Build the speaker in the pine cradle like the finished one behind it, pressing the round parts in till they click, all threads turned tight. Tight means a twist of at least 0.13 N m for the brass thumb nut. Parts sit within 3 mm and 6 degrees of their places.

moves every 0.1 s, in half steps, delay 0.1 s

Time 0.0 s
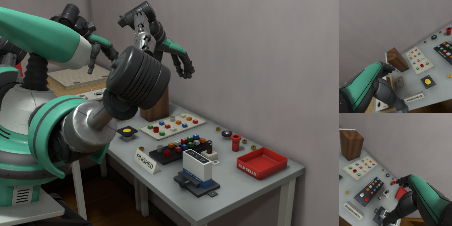C522 R502582524500600499573501568096t515488623i521606624m504606625r487607622l472604602e489551423 L444591589500600500426500433096t515512623i521394624m504394625r487393622l472396602e354577608

hold
R499494498 L499494498
R496482498e489478495 L498480497502500499500e509500503
R495466496502500499500e481454493 L496466498e512492504
R495452496e477438491 L496454498e509476499
R496446498e479436494 L496446498e511470498
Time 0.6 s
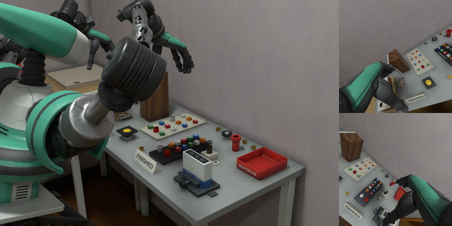C522 R501576524500600500573500568096t515488623i521606624m504606625r487607622l472604602e486546422 L444586589501600501426501433096t515512623i521394624m504394625r487393622l472396602e356576608

R499448498e482438498 L499446498e512470497
R502452499e483442497 L501452502e508468494
R501460502e486446497 L501460502e501468494
R500462500e489448498 L500462500502500499500e501470494
R500462500e490448499 L500462500e501468494
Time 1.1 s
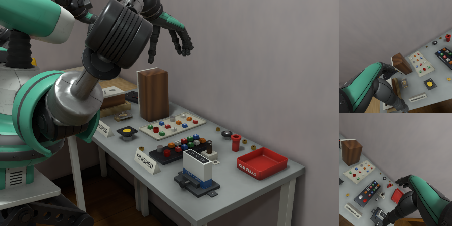C522 R501563523500600500573500568096t515488623i521606624m504606625r487607622l472604602e482530421 L443573589501600500426501433096t515512623i521394624m504394625r487393622l472396602e358567607

R500460500e490448499 L500460500e500466493
R500460500e490448499 L500460500e504468492
R501460502e491448501 L502460499e506470494
R501460502e491448501 L503460501e506470494
R503462501e492450503 L501460502498500501500e507472493
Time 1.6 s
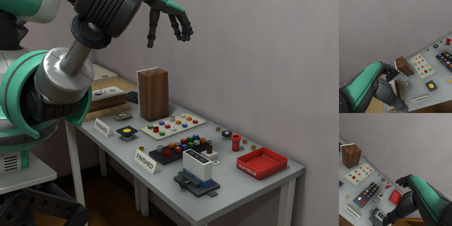C522 R501552523500600500573500568096t515488623i521606624m504606625r487607622l472604602e479516421 L443562589501600501426501433096t515512623i521394624m504394625r487393622l472396602e358559605

R503468501498500501500e494452502 L501466502e508476494
R501478502e497456502 L501478502e506484494
R502492503e501476502 L502492503e508500497
L501500502501500502500e507508500
hold
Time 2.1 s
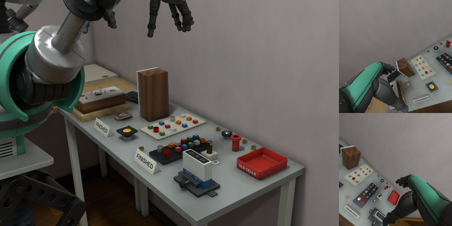C522 R502547524500600499573501568096t515488623i521606624m504606625r487607622l472604602e478504422 L444556589500600500426500433096t515512623i521394624m504394625r487393622l472396602e360554604

hold
hold
hold
hold
Li501500500r500516501l500505502
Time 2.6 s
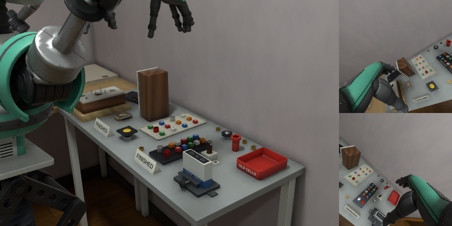C522 R502547524500600499573501568096t515488623i521606624m504606625r487607622l472604602e478505422 L444556589500600500426500433096t515512623i521394624m504394625r487393622l472396602e361555604

Li502500500m501500500r500544493l502529507
Lm502500500r502563465l506558492
Li502500500r503549448l507559464
Lr502521456l505534455
Lr501504480l501508465
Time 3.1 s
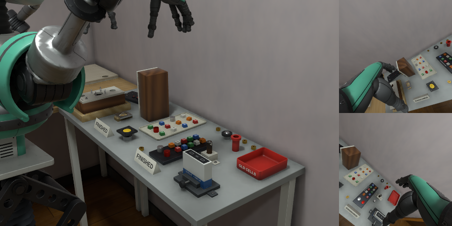C522 R502547524500600499573501568096t515488623i521606624m504606625r487607622l472604602e478505422 L444556589500600500426500433096t515512623i523395624m506394625r490460581l479460584e361555604

Ll500500488
R501498497 Lt500499500i500504501m500502500r500500496l500500494
R511504481500504500500 Lt500493501i500510501m500507500
R523514458500510500500 Lt500489501i500514501m500512500r500499496e493492500
R535522433500518500500 L502498499500502500500t500486501i500511500m500512500
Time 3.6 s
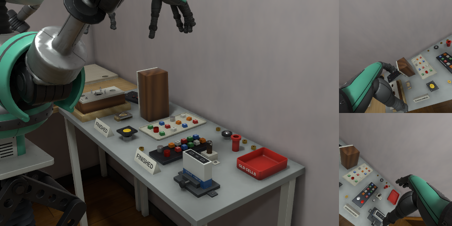C522 R503548521500600499575501566096t515488623i521606624m504606625r487607622l472604602e478506421 L444556590500600500426500433093t515508624i524402626m506398625r490460567l478461560e361555604

R542526415500522500500 L501498497t500494500i500504500m500510500
R542528407500524500500 Lt500495500i500502500m500505500
R539530404499524498500 Lt500492500i500504500m500503500l501500500
R535530405499524498500 Lt500497500i500501500
R530528405499524498500t500501500i500499500m500499500r500499500l500499500e507600442
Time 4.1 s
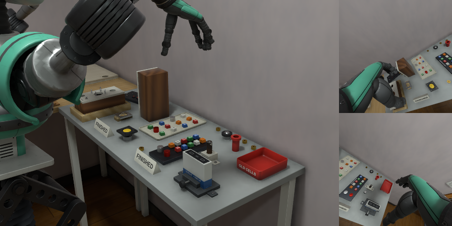C522 R514555498500600500587500550096t515488623i521606624m504606625r487607622l472604602e479521404 L444556589500600500426500433069t515494624i524412626m506410625r490460566l479461559e360554604

R523524415499522498500t500506501i500494501m500493500r500493500l500495503e504596456 Li500499500
R515522430497516499500t500511501i500489501m500488500r500488500l500492504e480552463
R513520436496514498500t500515501i500486501m500488500r500488500e444500460
R511520423496518498500t500513500i500488500m500488500r500488500l501493503e420486452
R510526407497522499500t500508500i500494500m500493500r500494500l501494502e403488452
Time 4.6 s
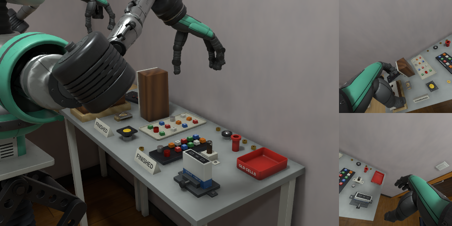C522 R520562477500600500594500534077t515501624i521592626m504594625r488594622l472596606e475538391 L444556589500600500426500433070t515495624i524411626m506410625r490460566l479461559e360554604

R509528398498522501500t500514500i500493500m500495500r500493500l500492503e393490456
R507528395498522501500t500504500i500498500r500498500l500493502
R502526398500522500500t500506500i500498500m500498500r500496500
R497526401500522500500t501520497i500489499m500492499e407514480
R495520417499518498500t500497500i500499500m500497500e434532484
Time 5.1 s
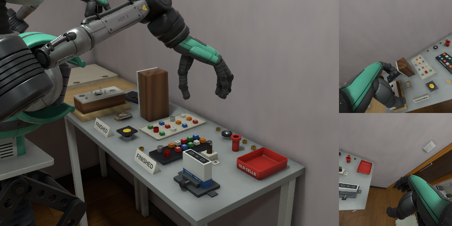C522 R521570450500600501599500514059t515513624i521585626m504587625r488586622l473587609e448536381 L444556589500600500426500433070t515495624i524411626m506410625r490460566l479461559e360554604

R497514437497514499500t500493500i500501500e462540487
R499510462497508499500e484530494
R502504484
hold
hold
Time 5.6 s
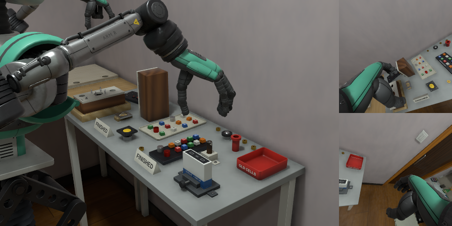C522 R520573438500600500600500505060t515510624i521584625m504584625r488585622l473587609e437544378 L444556589500600500426500433070t515495624i524411626m506410625r490460566l479461559e360554604

hold
hold
L507526496e487494499
L514554493e481504501
L521578488500502500500e487522502
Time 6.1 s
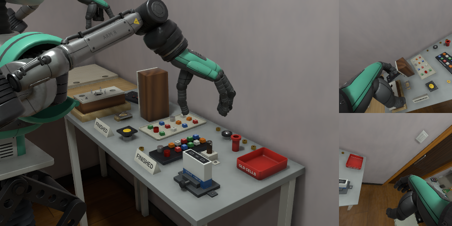C522 R520573438500600500600500505060t515509624i521584625m504584625r488585622l473587609e437543378 L445560589500600501426500433070t515495624i524411626m506410625r490460566l479461559e359554604

L523592484
L525600483499502498500
L525600483499504498500
L527600482
L528600484500502500500
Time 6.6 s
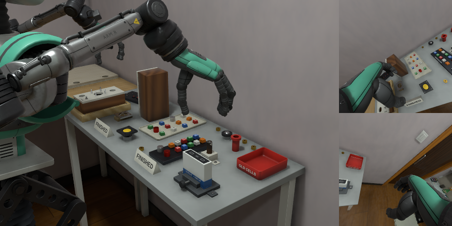C522 R520573438500600500600500505060t515509624i521584625m504584625r488585622l473587609e437543378 L451585585500600500424500435070t515495624i524411626m506410625r490460566l479461559e357562604

L528600484500502500500
L526600485500502500500
L525600483500502500500
L525600483499502498500
L522600486499502498500
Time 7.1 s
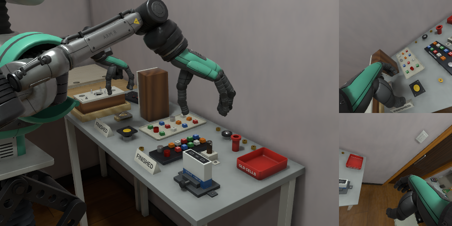C522 R520573438500600500600500505060t515509624i521584625m504584625r488585622l473587609e437543378 L459612580500600500423500436070t515495624i524411626m506410625r490460566l479461559e361574602

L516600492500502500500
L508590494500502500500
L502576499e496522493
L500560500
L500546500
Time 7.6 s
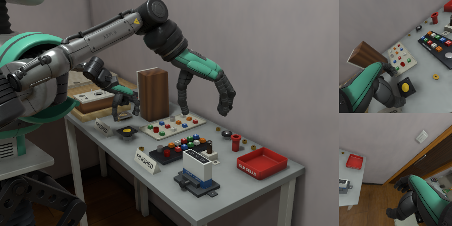C522 R520573438500600500600500505060t515509624i521584625m504584625r488585622l473587609e437543378 L462636578499600500422499438070t515495624i524411626m506410625r490460566l479461559e363584599

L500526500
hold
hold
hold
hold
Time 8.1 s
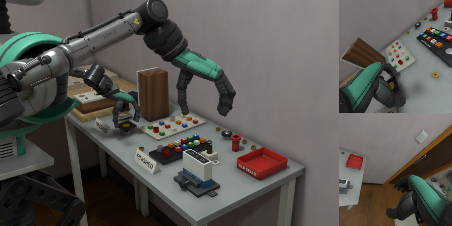C522 R520573438500600500600500505060t515509624i521584625m504584625r488585622l473587609e437543378 L462641578500600500422500438070t515495624i524411626m506410625r490460566l479461559e363586598

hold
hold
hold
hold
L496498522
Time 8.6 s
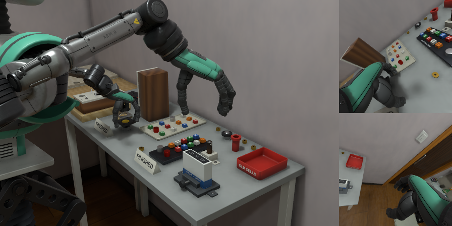C522 R520573438500600500600500505060t515509624i521584625m504584625r488585622l473587609e437543378 L462641578500600500422500437070t515495624i524411626m506410625r490460566l479461559e363586598

L492498546
L488500565
L488500573
L491498562
L494498545
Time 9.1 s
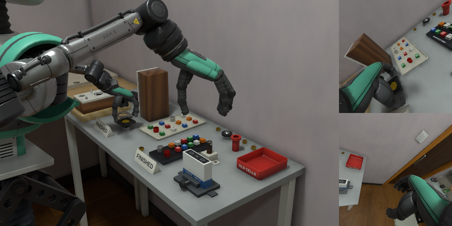C522 R520573438500600500600500505060t515509624i521584625m504584625r488585622l473587609e437543378 L459641593500600500422499437070t515495624i524411626m506410625r490460566l479461559e357583599

L497498524
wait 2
L500500500
L500502500
L498514508
L497526517
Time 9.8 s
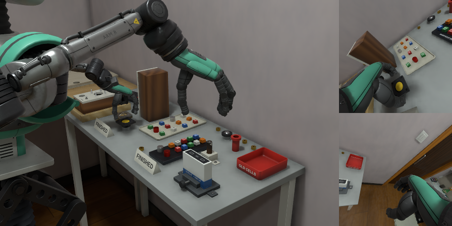C522 R520573438500600500600500505060t515509624i521584625m504584625r488585622l473587609e437543378 L459641597500600500422500438070t515495624i524411626m506410625r490460566l479461559e355582600

L495530518e497500499
L495526511
L499522506
L500522500t500497500i500502500m500503500
Lt500494500i500504500m500505500
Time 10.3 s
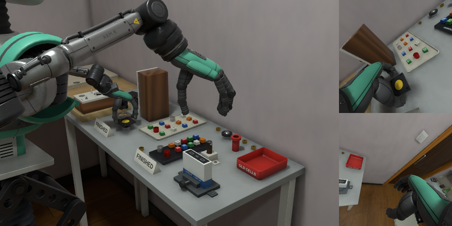C522 R520573438500600500600500505060t515509624i521584625m504584625r488585622l473587609e437543378 L458648600500600500422500437070t515495624i524411626m506410625r490460566l479461559e355583599

L500504500i500504500
Lt500495500i500504500m501505500
Lt500495500i500504500m501505500
Li500505500m500505500
Lt500501500i500505500m499500500
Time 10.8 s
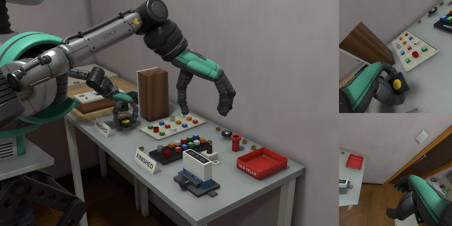C522 R520573438500600500600500505060t515509624i521584625m504584625r488585622l473587609e437543378 L458650600500600500422500438057t515489624i524416626m507417625r490460566l479461559e355584599

Lt500499500i500500499m500501500
Lt500492500i500502500m500503500r500500499
Lt501484499i499505500m500507499r500500497l500500498
Lt501481498i499508500m500509498
Lt501483498r500500497l501500497
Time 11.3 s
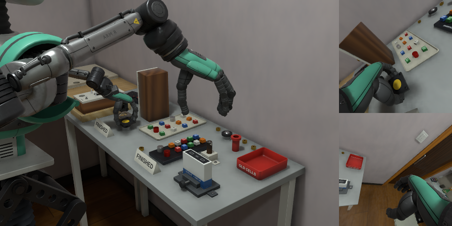C522 R520573438500600500600500505060t515509624i521584625m504584625r488585622l473587609e437543378 L458650600500600500422500438054t515487625i524418626m506418626r490460564l479461558e355584599

L500498500t501482497i500510499m500510498r500500497
L500490500l501499497
L500480500r500500497
L500466500i499509499r500500497l500500498
L500454500l500500498
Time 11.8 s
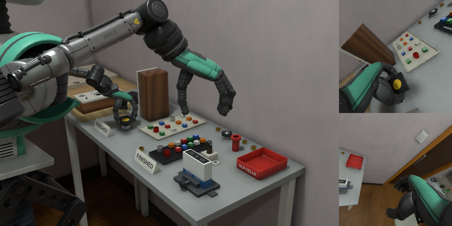C522 R520573438500600500600500505060t515509624i521584625m504584625r488585622l473587609e437543378 L458647600500600500422500437053t515486624i524419625m506418625r490460560l479460554e355583599

L500454500r500499497l500500498
L500464500
L500478500
Lr499499499l500499499
hold
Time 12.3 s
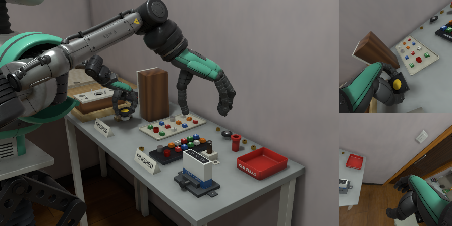C522 R520573438500600500600500505060t515509624i521584625m504584625r488585622l473587609e437543378 L458638600500600500422500437053t515487624i524419625m506419625r490459557l479460552e354580600

hold
L500470500r500499499l500499499
L497440502
L487418516500502500500
L476416533498504501500e471456507
L461430557498504501500
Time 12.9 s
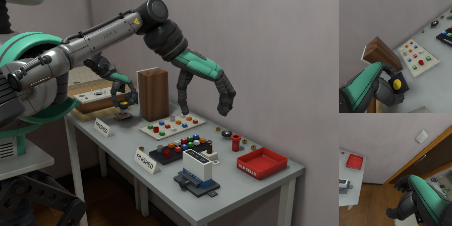C522 R520573438500600500600500505060t515509624i521584625m504584625r488585622l473587609e437543378 L457628602500600500422500438053t515487624i524419625m506419625r490458556l478459551e352576601

L449454575498504501500
L441478585
L441492588499504498500
L439498589
L439498589498502501500
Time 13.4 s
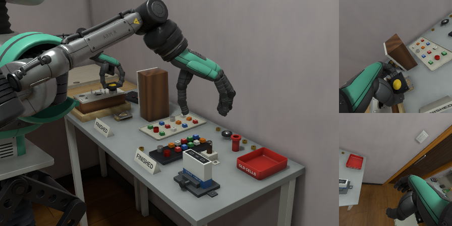C522 R520573438500600500600500505060t515509624i521584625m504584625r488585622l473587609e437543378 L444617621500600499419499441053t515487624i524419625m506419625r490458556l478458551e338568600

L439498589498502501500
L442500587500504500500
L451510574
L461522557
L476532536
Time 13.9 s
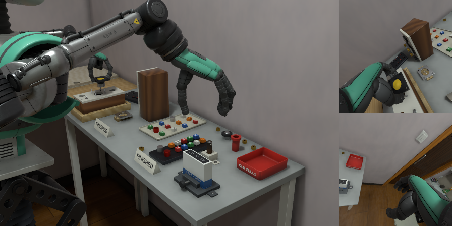C522 R520573438500600500600500505060t515509624i521584625m504584625r488585622l473587609e437543378 L428618644499600498418498443053t515487624i524419625m506419625r490458556l478458551e330566597

L488536515
L497524502
L500508500
hold
hold
